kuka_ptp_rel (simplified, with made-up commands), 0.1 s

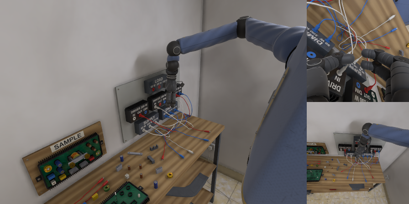R joints 105 54 -113 109 -71 5 12, 733 -342 247, 5 9 -99, -67 74 3, 14, tips 0 -19 158, 15 17 160, -15 17 160. Torso joints 833. Base. Camera 113 538 750, 60 -70 -40, -77 -63 -6

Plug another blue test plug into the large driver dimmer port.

PTP_REL {A1 0.78, A2 0.70, A3 -0.99, A4 0.74, A5 -0.23, A6 1.37, A7 -8.63}
GRIP(13.5)
